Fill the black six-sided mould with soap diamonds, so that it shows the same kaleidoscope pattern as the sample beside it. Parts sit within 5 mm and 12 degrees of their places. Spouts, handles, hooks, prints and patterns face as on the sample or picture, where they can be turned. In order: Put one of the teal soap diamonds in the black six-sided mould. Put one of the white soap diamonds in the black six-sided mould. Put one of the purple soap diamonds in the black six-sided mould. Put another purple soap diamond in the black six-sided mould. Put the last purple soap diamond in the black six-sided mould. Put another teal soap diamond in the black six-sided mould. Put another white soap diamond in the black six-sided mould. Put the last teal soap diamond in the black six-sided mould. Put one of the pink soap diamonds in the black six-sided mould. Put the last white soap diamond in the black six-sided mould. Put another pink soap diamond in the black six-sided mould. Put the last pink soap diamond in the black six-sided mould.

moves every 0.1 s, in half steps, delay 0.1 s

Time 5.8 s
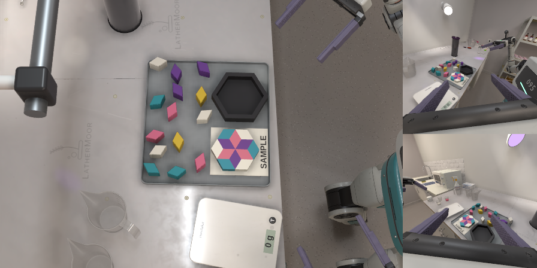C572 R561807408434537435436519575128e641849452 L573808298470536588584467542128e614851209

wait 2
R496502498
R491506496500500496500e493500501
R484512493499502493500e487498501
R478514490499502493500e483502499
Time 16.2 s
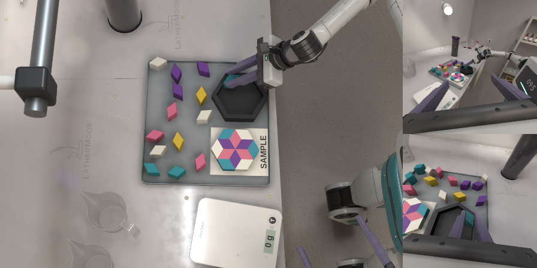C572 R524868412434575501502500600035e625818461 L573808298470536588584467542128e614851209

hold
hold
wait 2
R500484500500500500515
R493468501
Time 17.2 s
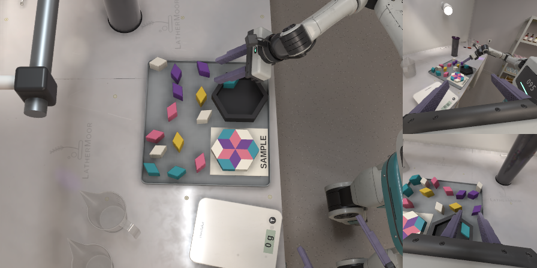C572 R511859416435575507511500599046e612830455 L573808298469536588584467542128e614851209

R402500528502522501500
R402502528502522501500
R400502527501522503500
R402504528501522503500
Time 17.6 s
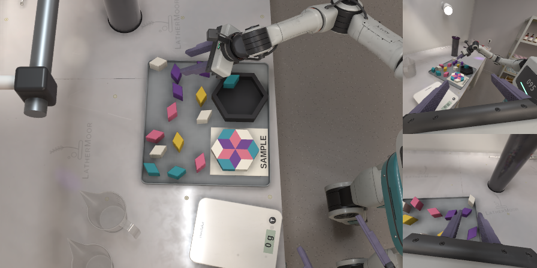C572 R489860422437576517527500596046e594837441 L573808298469536588584467543128e614851209

R411510528503520503500
R423516525503516503500
R453518516501510503500
R481516507
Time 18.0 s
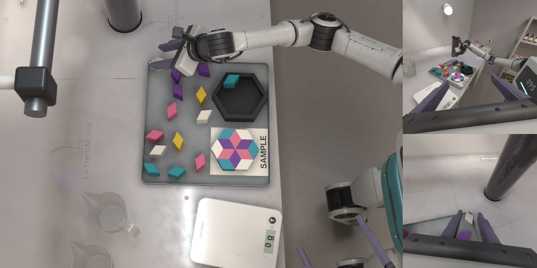C572 R473863426439575525538500592046e582836430 L572809297469536588584467543128e614851209

R496510505501502503500
hold
R499502502
hold
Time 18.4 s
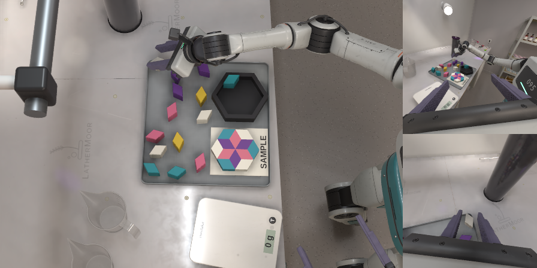C572 R473864427439575526539500592046e582836430 L573808297470536588584467542128e614851209

hold
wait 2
R500504500
R500508500
R500516500
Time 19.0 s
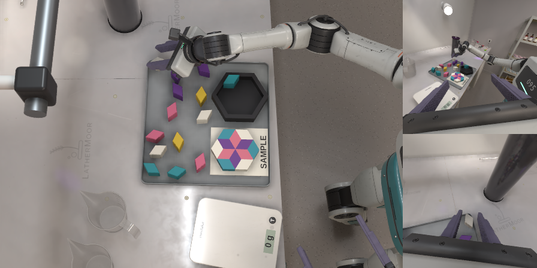C572 R473865427439575526539500592046e583837430 L573808298470536588584467542128e614851209

R502520501
R502518501
R500512500
hold
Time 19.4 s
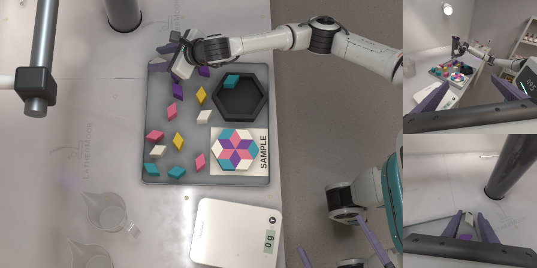C572 R473868427439575526539500592046e584838430 L573808298470536588584467542128e614851209

hold
R500500500500500500475
hold
hold
hold
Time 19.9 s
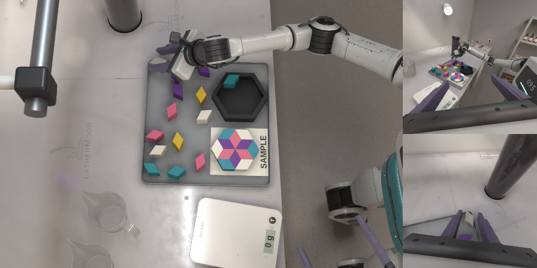C572 R473869427439575526539500592040e584838430 L573808298470536588584467542128e614851209

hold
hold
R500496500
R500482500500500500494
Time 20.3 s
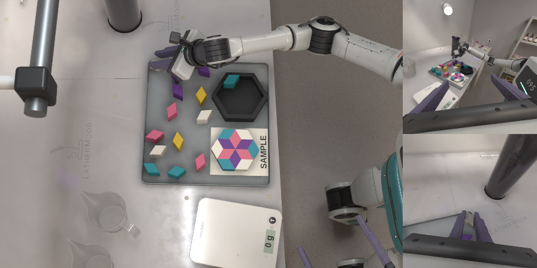C572 R473869427439575526539500592025e584838430 L573808298470536588584467542128e614851209

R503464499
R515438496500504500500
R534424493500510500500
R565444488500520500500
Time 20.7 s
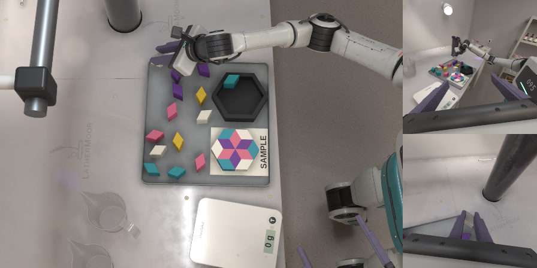C572 R477856426440575528542500591026e583834431 L573808298470536588584467542128e614851209

R591478482500528500500e523490532
R603496481500532500500e526476540
R608502479499534497500e520468533
R609504477499534497500e514464526
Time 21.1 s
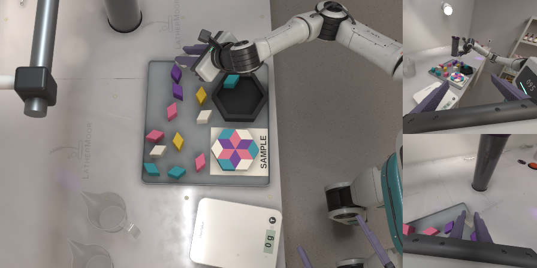C572 R498853422447574541562501579025e588830439 L573808298470536588584467542128e614851209

R608504479499532497500e509464519
R598504483499530497500e505472513
R585504481499526497500e499460508
R579504481499524497500e498430510
